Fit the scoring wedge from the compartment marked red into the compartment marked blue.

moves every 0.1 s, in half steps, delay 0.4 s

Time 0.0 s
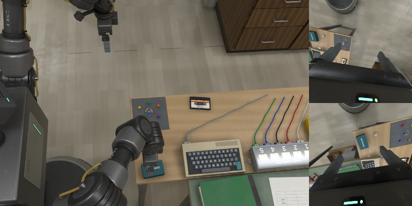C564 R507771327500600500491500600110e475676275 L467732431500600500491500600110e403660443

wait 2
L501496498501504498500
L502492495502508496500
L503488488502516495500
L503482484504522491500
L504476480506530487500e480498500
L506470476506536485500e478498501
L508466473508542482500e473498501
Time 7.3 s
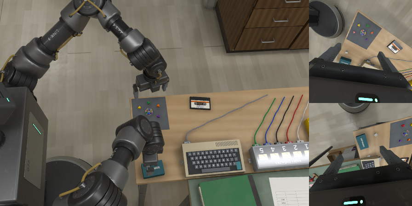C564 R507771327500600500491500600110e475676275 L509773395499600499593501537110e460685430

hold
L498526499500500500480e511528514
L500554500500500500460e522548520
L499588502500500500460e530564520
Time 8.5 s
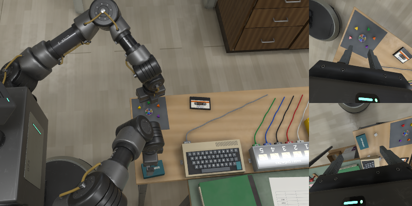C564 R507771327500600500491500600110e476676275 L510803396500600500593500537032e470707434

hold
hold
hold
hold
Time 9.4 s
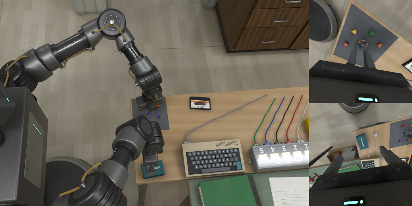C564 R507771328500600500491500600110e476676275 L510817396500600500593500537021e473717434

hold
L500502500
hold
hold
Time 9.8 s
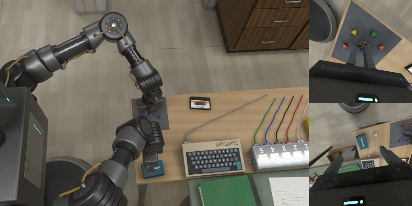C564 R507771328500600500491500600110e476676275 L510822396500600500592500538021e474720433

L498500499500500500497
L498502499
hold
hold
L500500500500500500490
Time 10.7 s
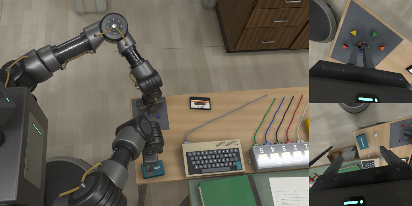C564 R507771327500600500491500600110e476676275 L510822396500600500592500538012e474720433

hold
L500496500
L500492500
L500486500
L500484500500502500500
L501484507500514500500
L502488514500534500500
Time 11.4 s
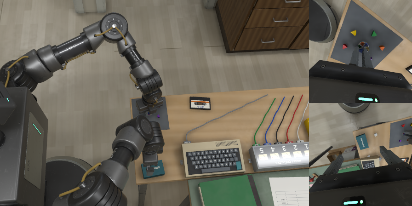C564 R507771328500600500491500600110e476676275 L510822396500600500592500538011e474720434

L502494514500570500500e494496508
L501498507500600500500e496496505
L501500503500618500500e498504504
L501500503500622500500
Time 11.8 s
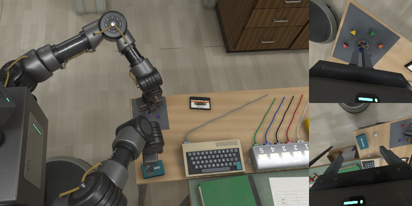C564 R507771327500600500491500600110e476676275 L510819397500600500596500529011e473718434

L501500503500624500500e499500502
L501500503500626500500
L499498502500624500500e499500502
L499498502500624500500e498502505
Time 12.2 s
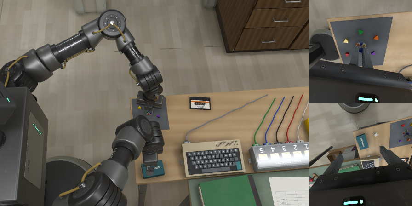C564 R507771328500600500491500600110e475677275 L510819398500600500595500469011e472718435

L499500502500624500500
L501500503500624500500e498504504
L501500503500624500500
L502500501500624500500e498502504
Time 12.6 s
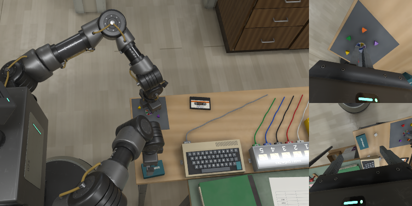C564 R507771328500600500491500600110e475676275 L510819398500600501542501409011e472717435

L501500503500626500500e499502502
L501500503499620502500
L500502509499594502500e498502505
L503502512497562501500e494508513
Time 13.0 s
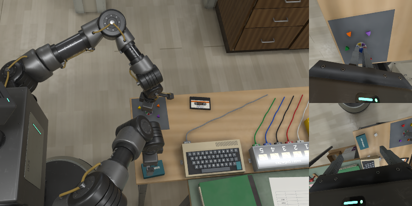C564 R507771327500600500491500600110e475677275 L510819399500600501463501407011e472718435

L502504510498530499500e497516512
L500506504500512500500
hold
hold
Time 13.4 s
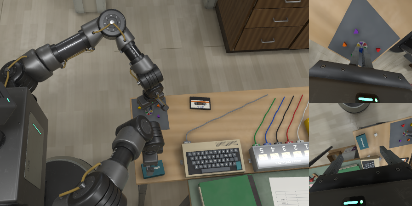C564 R507771327500600500491500600110e475677275 L511819400500600500411500454011e472718435

hold
hold
L500500500
hold
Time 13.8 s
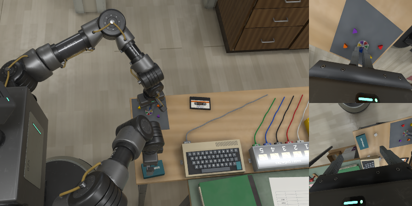C564 R507771327500600500491500600110e476676275 L511820401500600500408500462011e472720437

L502502501
L502502501500498500500
hold
L500502500
L500504500
L500506500
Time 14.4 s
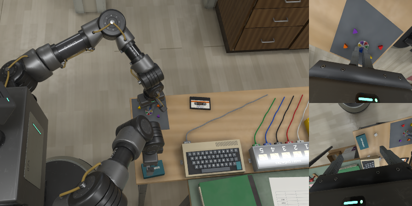C564 R507771327500600500491500600110e476676275 L511820401500600500408500461011e472720437

L500506500
L500506500
L500506500
hold
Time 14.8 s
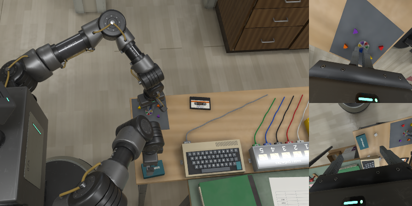C564 R507771328500600500491500600110e476676275 L511821401500600500408500461011e472720437

L498504499
L498504499
L498506499
L500500500
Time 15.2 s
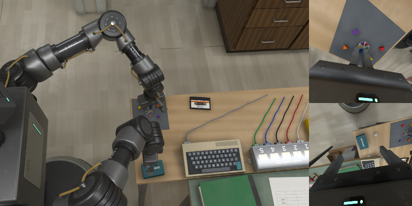C564 R507771328500600500491500600110e476676275 L511822401500600500408500461011e472721437

hold
hold
hold
hold
hold
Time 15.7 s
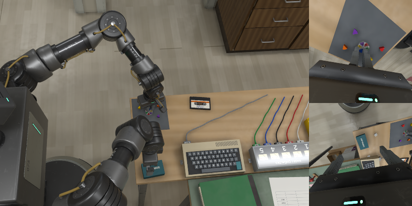C564 R507771327500600500491500600110e476676275 L511822401500600500408500461011e472722437

L500500500500500500510
L500500500500500500508
hold
hold
L500500500500500500504
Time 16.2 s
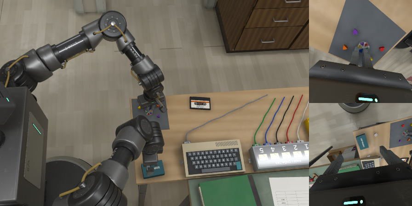C564 R507771327500600500491500600110e476676275 L511822401500600500408500461011e472722437

L498494499
L498484499500500500521
L500454500
L500424500500500500513
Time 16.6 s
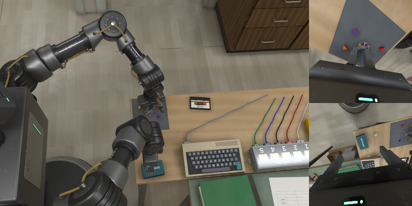C564 R507771327500600500491500600110e476676275 L511822401500600500408500461019e472722437

L500406500
L498410499
L500438500
L500472500
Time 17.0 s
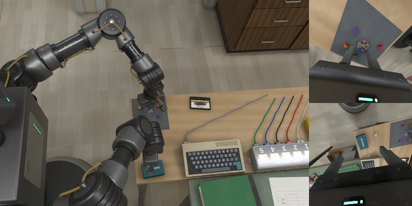C564 R507771328500600500491500600110e476676275 L511817401500600500408500461047e472720437

hold
hold
L500500500
hold
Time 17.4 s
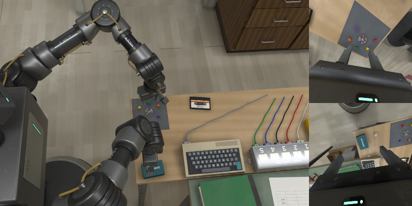C564 R507771327500600500491500600110e476676275 L511802401500600500408500461050e468709438

hold
hold
hold
hold
hold
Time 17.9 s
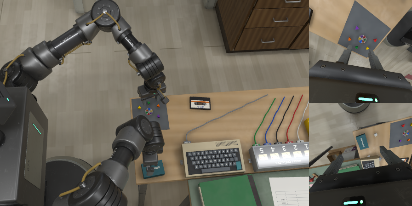C564 R507771327500600500491500600110e476676275 L511802401500600500408500461050e468709438

hold
hold
hold
hold
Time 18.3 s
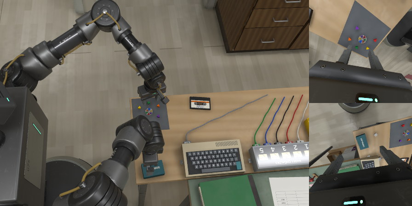C564 R507771328500600500491500600110e476676275 L511803401500600500408500461050e468709438

hold
hold
hold
hold
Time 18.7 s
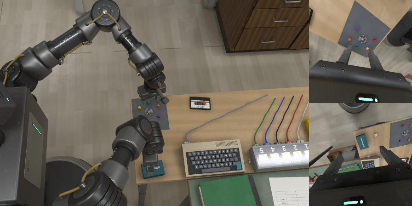C564 R507771327500600500491500600110e476676275 L511802401500600500408500461050e468709438

done
